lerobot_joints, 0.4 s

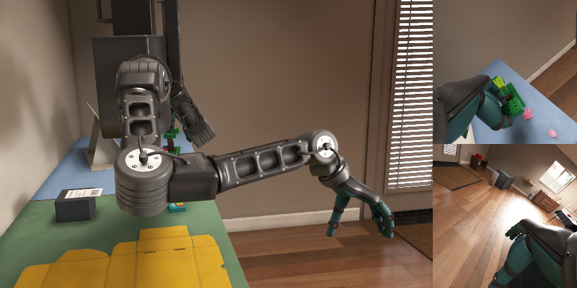R joints 0 65 -6 114 48 -61 28, 506 -407 927, 0 0 -100, 100 0 0, 96, tips 15 -12 123, 21 106 124, 4 106 125, -13 107 122. L joints 29 22 101 107 -18 -84 -29, 38 788 933, -1 1 -100, -3 -100 -1, 15, tips 15 -25 124, 15 -67 125, 7 -44 64, -10 -41 57. Torso joints 455. Base. Camera 169 -1238 1334, 4 97 -23, 100 -5 -3
{"right_j1.pos": -0.4, "right_j2.pos": 64.8, "right_j3.pos": -6.0, "right_j4.pos": 114.0, "right_j5.pos": 48.1, "right_j6.pos": -61.0, "right_j7.pos": 27.7, "right_grip.pos": 100, "right_thumb_x.pos": 15.0, "right_thumb_y.pos": -12.0, "right_thumb_z.pos": 123.1, "right_index_x.pos": 21.1, "right_index_y.pos": 105.7, "right_index_z.pos": 124.2, "right_middle_x.pos": 4.0, "right_middle_y.pos": 106.3, "right_middle_z.pos": 125.3, "right_ring_x.pos": -12.5, "right_ring_y.pos": 106.7, "right_ring_z.pos": 121.6, "left_j1.pos": 28.6, "left_j2.pos": 21.6, "left_j3.pos": 101.4, "left_j4.pos": 107.2, "left_j5.pos": -17.7, "left_j6.pos": -84.4, "left_j7.pos": -29.2, "left_grip.pos": 15, "left_thumb_x.pos": 15.3, "left_thumb_y.pos": -25.3, "left_thumb_z.pos": 124.4, "left_index_x.pos": 15.3, "left_index_y.pos": -66.6, "left_index_z.pos": 125.4, "left_middle_x.pos": 6.8, "left_middle_y.pos": -43.6, "left_middle_z.pos": 64.2, "left_ring_x.pos": -9.9, "left_ring_y.pos": -41.3, "left_ring_z.pos": 56.7, "t1.pos": 454.9, "forward.pos": 0.0, "left.pos": 0.0, "turn_left.pos": 0.0}

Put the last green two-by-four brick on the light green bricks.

{"right_j1.pos": -0.4, "right_j2.pos": 64.8, "right_j3.pos": -6.0, "right_j4.pos": 113.9, "right_j5.pos": 48.1, "right_j6.pos": -61.1, "right_j7.pos": 27.7, "right_grip.pos": 100, "right_thumb_x.pos": 14.9, "right_thumb_y.pos": -12.0, "right_thumb_z.pos": 123.1, "right_index_x.pos": 21.1, "right_index_y.pos": 105.6, "right_index_z.pos": 124.3, "right_middle_x.pos": 3.9, "right_middle_y.pos": 106.3, "right_middle_z.pos": 125.3, "right_ring_x.pos": -12.6, "right_ring_y.pos": 106.7, "right_ring_z.pos": 121.6, "left_j1.pos": 25.4, "left_j2.pos": 42.8, "left_j3.pos": 100.4, "left_j4.pos": 79.0, "left_j5.pos": -20.5, "left_j6.pos": -78.4, "left_j7.pos": -24.0, "left_grip.pos": 0, "left_thumb_x.pos": 16.3, "left_thumb_y.pos": -38.5, "left_thumb_z.pos": 121.4, "left_index_x.pos": 17.3, "left_index_y.pos": -51.9, "left_index_z.pos": 121.4, "left_middle_x.pos": 6.8, "left_middle_y.pos": -44.6, "left_middle_z.pos": 62.4, "left_ring_x.pos": -9.9, "left_ring_y.pos": -42.3, "left_ring_z.pos": 55.8, "t1.pos": 455.0, "forward.pos": 0.0, "left.pos": -0.1, "turn_left.pos": 0.0}
